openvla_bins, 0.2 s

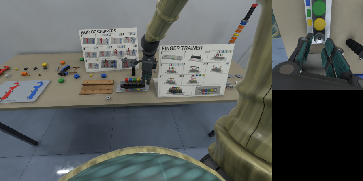R 65 -69 672, 0 69 72, 27 -69 67, 32. Base. Head -17 46. Camera 511, 0 -70 -72

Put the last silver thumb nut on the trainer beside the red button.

128 121 120 128 128 128 73 128 128 128 128 128
